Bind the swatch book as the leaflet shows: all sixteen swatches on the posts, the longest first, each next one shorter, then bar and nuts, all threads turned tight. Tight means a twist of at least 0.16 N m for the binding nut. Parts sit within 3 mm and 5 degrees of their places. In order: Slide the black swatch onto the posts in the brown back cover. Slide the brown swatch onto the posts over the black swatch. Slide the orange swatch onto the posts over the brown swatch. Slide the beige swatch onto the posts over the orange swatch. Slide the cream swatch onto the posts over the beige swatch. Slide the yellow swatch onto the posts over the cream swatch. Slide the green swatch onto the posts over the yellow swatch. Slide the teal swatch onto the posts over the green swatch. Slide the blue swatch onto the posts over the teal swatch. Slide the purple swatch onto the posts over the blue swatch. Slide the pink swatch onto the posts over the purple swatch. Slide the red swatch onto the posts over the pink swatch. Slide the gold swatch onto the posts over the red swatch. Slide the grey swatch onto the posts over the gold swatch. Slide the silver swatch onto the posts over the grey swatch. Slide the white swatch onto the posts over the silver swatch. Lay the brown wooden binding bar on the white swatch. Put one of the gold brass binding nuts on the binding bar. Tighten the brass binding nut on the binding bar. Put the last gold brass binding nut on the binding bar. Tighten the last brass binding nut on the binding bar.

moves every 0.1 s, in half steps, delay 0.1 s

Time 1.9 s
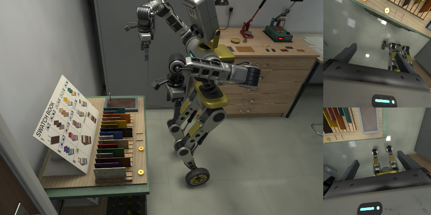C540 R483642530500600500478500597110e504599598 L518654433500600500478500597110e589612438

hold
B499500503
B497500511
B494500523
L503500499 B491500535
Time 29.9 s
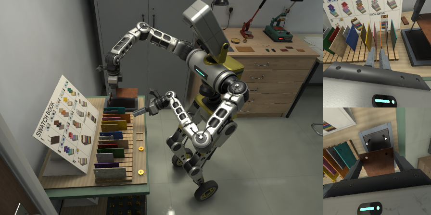C540 R442697515500600500495500600089e477627576 L472700473413547488501526596014e554685416

R498514506 L484520511542484487500
R500510500 L478520508526490492500
R500506500 L476518503509496497500
L477516501
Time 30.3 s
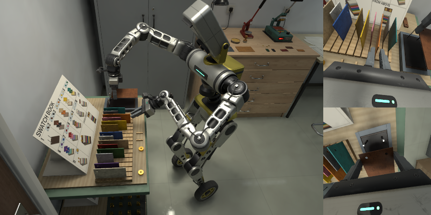C540 R442700516500600500492500600089e477629578 L468705475418557493491501600014e552689420

L478516497500500500500
L482514498
L485510499
L492506499
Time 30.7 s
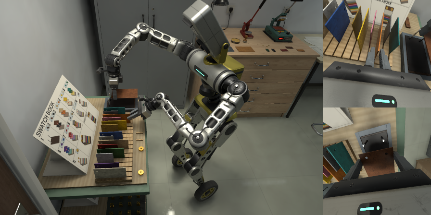C540 R442700516500600500492500600089e477629578 L464708475418557493491500600014e551690422

hold
hold
hold
R490500499 L500498500500500500486
R480500497500498500500
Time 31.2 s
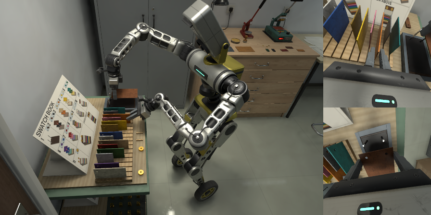C540 R442700516500600500492500600089e477629578 L463708475418557493491500600014e551690423

R472502497 L500500500
R470504496
R475508498 L500494500
R485512499 L500486500
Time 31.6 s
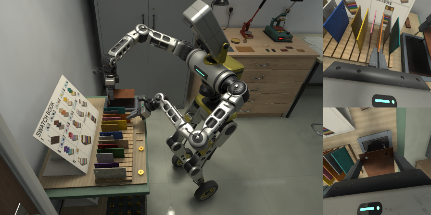C540 R437701516500600500491500600089e476631575 L463708475418557493491500600002e551690423

R494512500 L502468501
R498512499 L504450501
R500518500 L512434502e485470493
R500524500 L518426502e484464491
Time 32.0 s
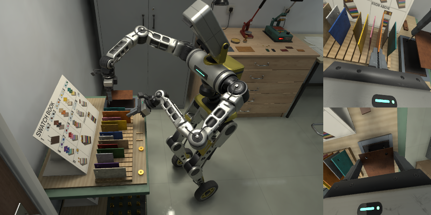C540 R435703516500600500491500600089e475632573 L463702475418557493492500600002e550688422

R502532501 L521426501e486464491
R500536500 L523432499496502501500
R500538500 L523448499485506506500
R500538500 L522466497476510509500
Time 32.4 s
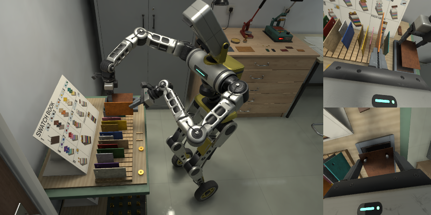C540 R435710516500600500491500600089e474635573 L468686475418557493492501600002e547680420

R500532500 L515488494466512512500
R500524500500500500521 L507504492460516514500
R500514500 L502512488453518514500
R500502500 L500512487451520515500
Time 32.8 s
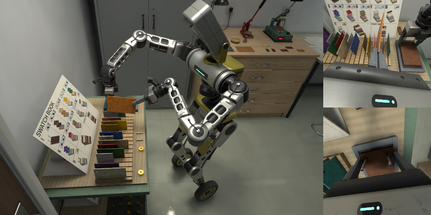C540 R435717516500600500491500600107e473638572 L471683474413548488500525597002e548677417

R500488500 L499512485446522518500e517480474
R500472500e504482501 L497512482443522519500e520480471
R500448500e507470504 L496512482443524519500e522480473
R501424498e509464505 L495512484441524518500
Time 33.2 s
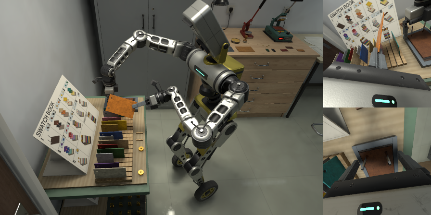C540 R435715516500600500491500600110e474637572 L471685471406531486509562578002e551673412

R503408491500504500500e510462501 L494508481441522518500
R506402481500512500500e512456489 L494508481446522518500
R513408456500526500500 L496506482448522516500
R519420430500540500500 L495504484451520515500
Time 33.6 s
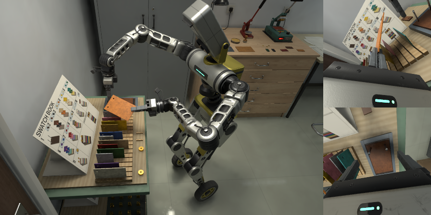C540 R435696514500600500495500600110e476628572 L470687467401513494509590543002e556669407

R523448411501552498500 L494502485457518515500
R527474401501558498500 L494502487462516513500
R527496399500558500500 L495502490472512509500
R526506403500556500500 L497500495481508506500
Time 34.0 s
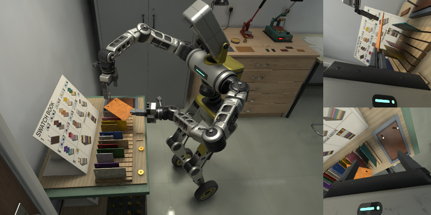C540 R440684496500600500531500595110e478623557 L469688464400502505503599510002e561666403

R522516421500546500500 L499500497489504503500
R516524438500536500500
R507524466499520502500
R501520490
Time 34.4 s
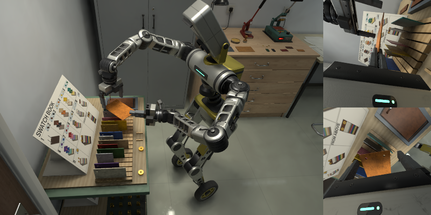C540 R445687478501600500562499578110e481626540 L468688463400500509500600500002e562665402

R500512500
hold
hold
hold
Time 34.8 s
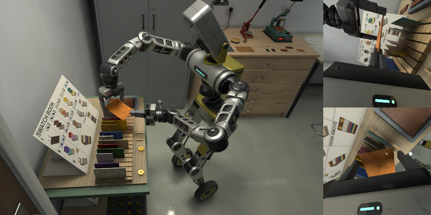C540 R445689477500600500564500577110e481627539 L468688463400500509500600500002e562665402

R499500502500500500465
hold
hold
hold
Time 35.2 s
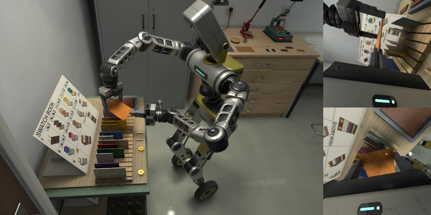C540 R445689477500600500564500577089e480627540 L468688463400500509500600500002e562665402

L500500500499500502512
hold
hold
hold
R500500506500496500500 L506502500
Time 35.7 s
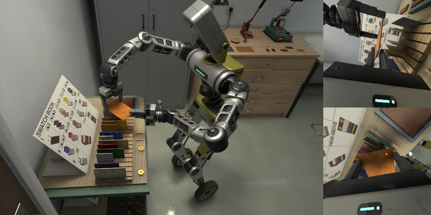C540 R445689477500600500564500577089e480627540 L468688463400500509500600500014e562665402

R500502519500490500500e498490518 L517500499e507494498
R497502533498482499500e494486536 L525502494507498498500
R496504545498474499500 L530504485516494495500
R495506553500470500500 L525510475529488489500
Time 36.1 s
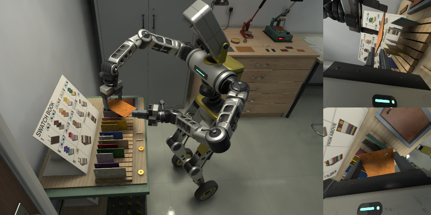C540 R445690482500600500556501583089e480625544 L472689462400500508501600503014e564664401

R497508560500466500500 L515514467543482485500
R496508564501464498500 L506518458556478483500
R494508568501462498500 L501522454564474479500e516510495
R494508568502462501500 L496524448569472477500e515502494
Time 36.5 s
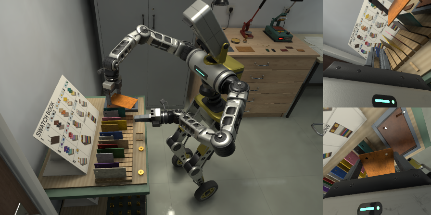C540 R444692495500600499533500595089e477625557 L475692454401511496509592538014e569668399

R495510566502464501500 L496524448573470476500e517500493
R496512562500466500500 L498524444575470477500e524500491
R496516556500468500500 L496524444573470476500e522494491
R497520547501472498500 L496524448569472477500
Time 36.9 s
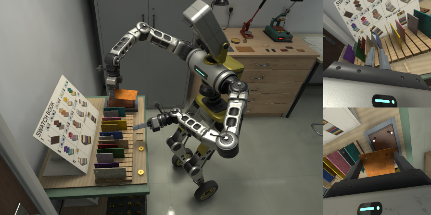C540 R443694509500600499506501600089e477626570 L474697442407534487508556583014e573668398

R498522537501478498500 L497520453566474480500
R498520525500486500500 L495520458557476481500
R498516512 L489522465547480484500
R499512502 L484522473534486488500
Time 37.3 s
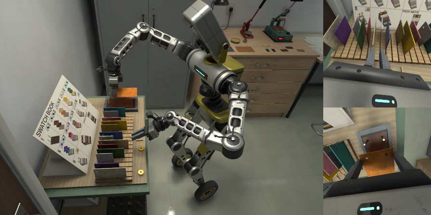C540 R442699516500600500492500600089e477628578 L473702433416553490496512599014e578667396

R500508500 L480522485517494493500
L477518494507498498500
L477516499
L479514499
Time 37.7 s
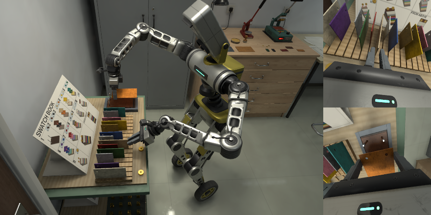C540 R442700516500600500492500600089e477629578 L469706430418557493491499600014e576667397

L484512499
L487508500
hold
hold
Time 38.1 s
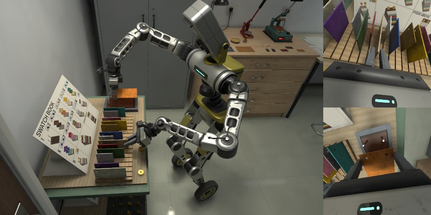C540 R442700516500600500492500600089e477629578 L465708430418557493491500600014e573669398

hold
R490500499 L501500498500500500486
R478500497
R470502496 L500502500
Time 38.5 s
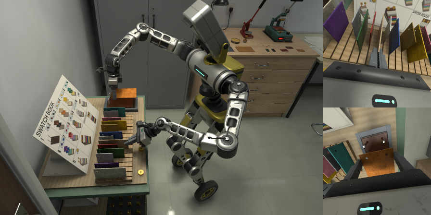C540 R441700516500600500492500600089e477629577 L465708429418557493491500600002e573669398

R468504496 L500500500
R473508497 L500496500e498492499
R485512499 L500488500e499486497
R494512500 L502466501
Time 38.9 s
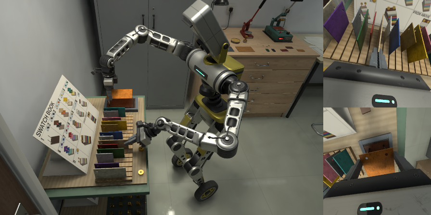C540 R435701515500600500492500600089e475631574 L465708429418557493491500600002e573668398

R498514499 L506448502
R500518500 L510434501
R500524500 L516428501
R500530500e497506495 L522426503498502499500
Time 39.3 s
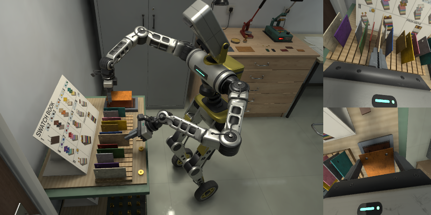C540 R434705515500600500492500600089e475633573 L467696430418557493491500600002e574663397

R500534500 L525432506495502503500
R500536500 L523448514485506506500
R500536500 L518466521477510507500
R500530500 L511486529467512510500e493492502
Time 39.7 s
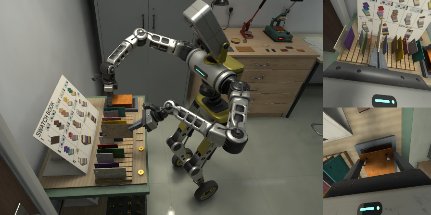C540 R434712515500600500492500600089e474635572 L472683432417555491494507600002e577657395

R500522500500498500521 L506504534460516514500
R500512500 L499512540454520516500
R500502500 L495514540450520517500
R500488500 L492512544446520518500
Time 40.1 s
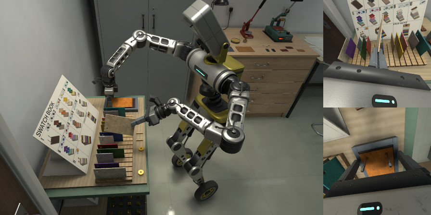C540 R434717515500600500491500600110e473638571 L473684440410542487505538592002e574658396

R500474500 L492512544443522519500
R500448500 L492512544441524518500e472512514
R500426500500502500500 L492512544441524518500e472506514
R503410492500506500500 L490506543443524519500
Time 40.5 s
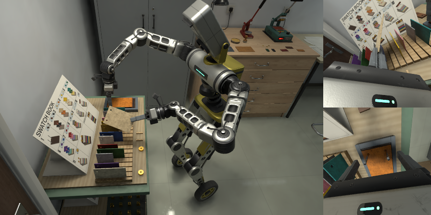C540 R434708515500600500491500600110e474635572 L471687449404524488511574566002e568662398

R507404479500512500500 L490506541443522519500
R514410452500526500500e512456464 L491506539447522518500
R522424429500542500500e510458438 L490506537451520515500
R525450411503552499500 L490504530458518513500
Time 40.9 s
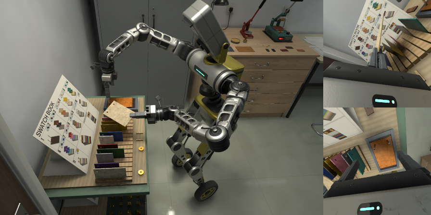C540 R436689508499600499506501600110e477626570 L469688458400508498507595529002e563663401

R528474404501556498500 L491502527462516513500
R529494402500558500500 L495500521472512509500
R527504406500556500500 L497500516478508508500
R523516419500546500500
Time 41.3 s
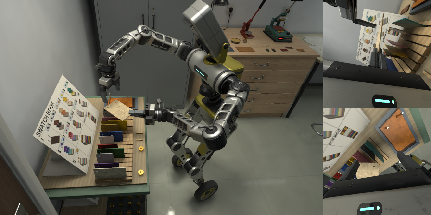C540 R442684488500600500547500589110e479623552 L467688463400501508501600503002e560663403

R516524438500534500500 L499500502
R509524467497520501500 L500500500500500500500
R503520491
R499512502
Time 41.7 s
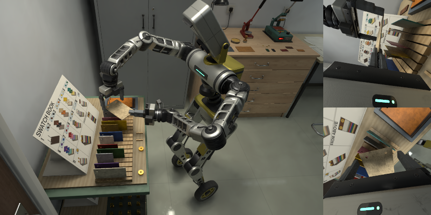C540 R446688477500600500565500576110e481626539 L467688464400500509500600500002e560663403

L498500499
hold
hold
R500500500500500500465
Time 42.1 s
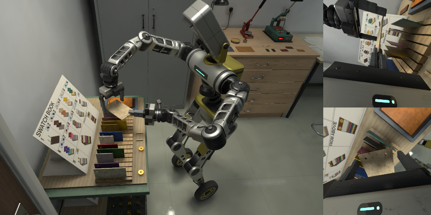C540 R446689477500600500565500576110e480627540 L467688464400500509500600500002e560663403

hold
hold
hold
L500500500500500500512
hold
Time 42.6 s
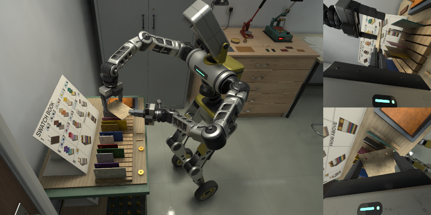C540 R445689477500600500565501576089e480627540 L467688464400500509500600500002e560663403

hold
hold
R499500502500498500500 L502500501
R498500512500492500500 L511500499e503494497
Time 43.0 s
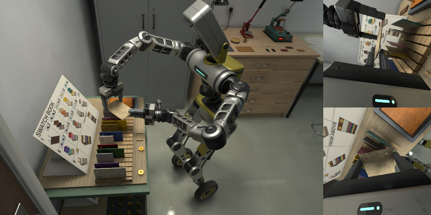C540 R446689477500600500564500576089e480627540 L467688464400500509500600500014e560663403

R497502527500486500500e496488524 L521500494500498500500
R497504541500478500500 L529502482509496497500
R496506549500472500500 L532506467519492494500
R496506556500468500500 L524510447530488491500
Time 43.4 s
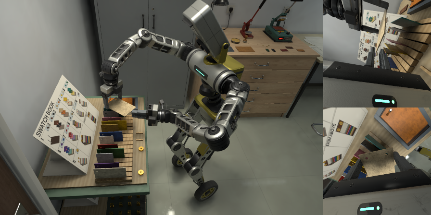C540 R445690484500600500554500584089e480625545 L472689461400501507502600505014e562662401

R494506561501464498500 L512512432540484488500e547502478
R495508566501462498500 L506516420550480483500e546498482
R494510568500462500500 L503518410556478483500e551492479
R494510568500464500500 L502522399561476480500
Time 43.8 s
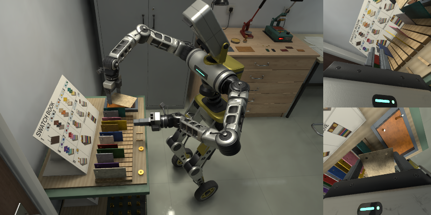C540 R444692497500600500529500596089e477624558 L475692446401511496509592537014e573663397

R496510564502464501500 L499520394564474479500
R496514558502466501500 L500520392565474477500
R496518551501470498500 L500522392565474477500
R498522544501476498500 L502522393564474479500e537470491
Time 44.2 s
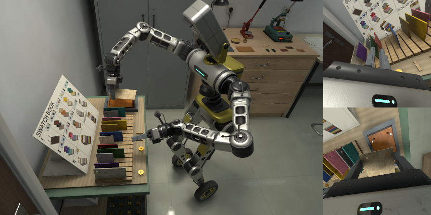C540 R443695510500600500503500600089e477626571 L475696423406531487510563577014e584660393

R497522533500482500500 L502522399561474480500e521462494
R498518518500490500500 L501520408557476481500e512464496
R498514506 L501518416553480482500
R500508500 L494518429543484485500
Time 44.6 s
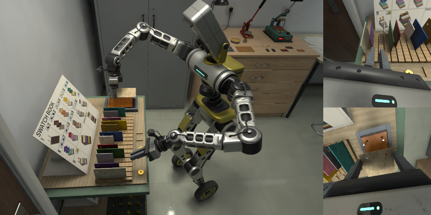C540 R442699516500600500491500600089e477628578 L475701402414549489500522598014e590654392

R500504500 L489518444534486488500
R500504500 L482518465522490492500
L479516482
L478520495503498499500
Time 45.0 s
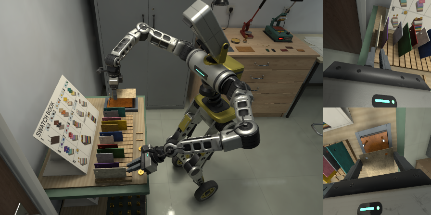C540 R442700516500600500492500600089e477629578 L472704391418557493492501600014e585647393

L479518499
L482514498
L484510499
hold
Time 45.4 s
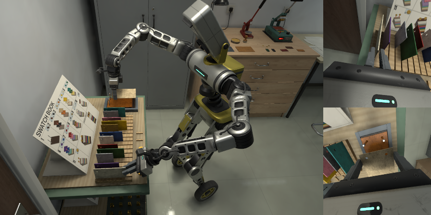C540 R442700516500600500492500600089e477629577 L468708391418557493491500600014e580648394

L498502499
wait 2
L500500500
L500500500500500500486
R489500501
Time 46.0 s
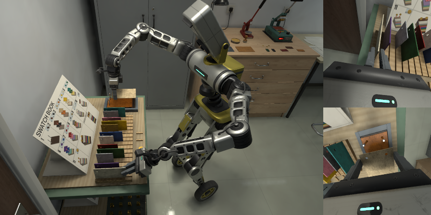C540 R442700516500600500492500600089e477629577 L467708391418557493491500600014e579648394

R477500499
R470502496
R468504496e495502477
R475508498 L500496500
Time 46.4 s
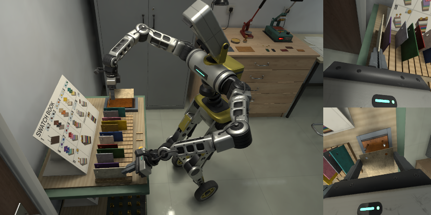C540 R438700516500600500492500600089e476630575 L467708391418557493491500600002e579648394

R485510499 L500486500
R494512500 L502466501
R498512499 L504450499
R500516500 L510434501
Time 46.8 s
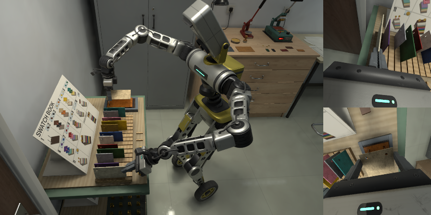C540 R434702516500600500492500600089e475631573 L467705391418557493491500600002e579646394

R502522501 L518428504
R502528501 L521428505
R500532500 L524432510496502501500
R500534500 L523448527486506504500
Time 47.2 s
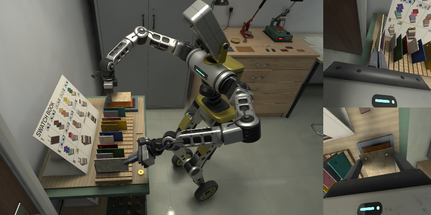C540 R434707515500600500492500600089e475633572 L471690391418557493491500600002e585639394

R500534500 L517466544476510509500
R500528500 L509488560466514512500
R500522500500500500521 L502504570460516512500
R500512500 L494510580455520515500
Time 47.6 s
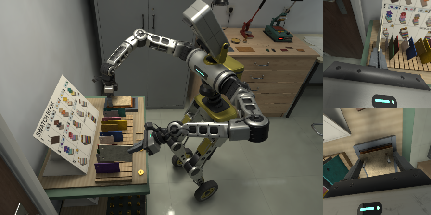C540 R434714516500600500492500600089e474637572 L475682400415552489498517599002e591639393

R500502500 L490510587450522517500
R500488500 L488512593445522520500
R500474500 L487510595442524521500
R500450500 L489508597441524520500e443530513
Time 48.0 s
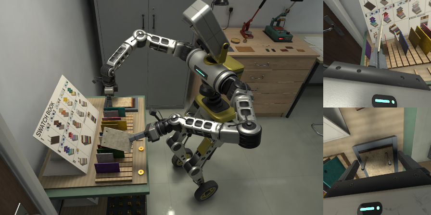C540 R434715515500600500492500600110e474637572 L473685418408537486508552585002e585647393

R501426498500502500500 L488508599441524520500e435524516
R503412491500506500500 L487508597442524521500e432518521
R508408477500514500500 L486508592443524519500e437516525
R514412452500528500500 L486506586446522518500e440518528
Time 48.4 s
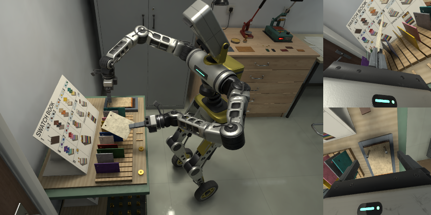C540 R435700515500600500494500600110e475631573 L470687440402517491510584553002e572652396

R520424429500540500500 L486504580451520515500e444510530
R525452411501550498500 L489504572458518513500e451504528
R527476401501556498500 L490504562462516513500e458500526
R527494401500556500500 L490502547471512511500
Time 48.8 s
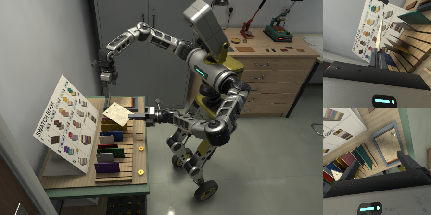C540 R439684501500600500522500598110e478623561 L467688457400504503505598517002e560655402

R527504406499554502500 L495500534478508508500
R524516422500546500500 L498500518489504503500
R516524440500534500500
R506524468500518500500
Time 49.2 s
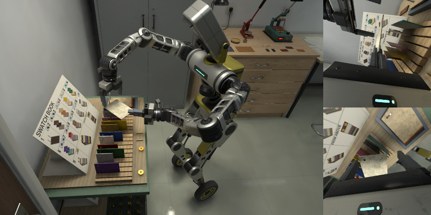C540 R445685481500600500558499582110e480625543 L466688465400500509500600500002e554655406

R503520491
R500512500
hold
hold
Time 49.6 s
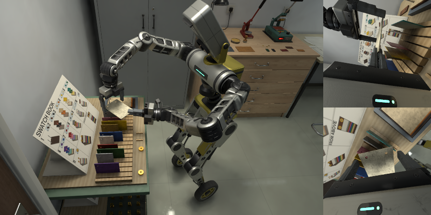C540 R446689477500600500564499577110e481627539 L466688465400500509500600500002e554655406

hold
R500500500499500502465
hold
hold
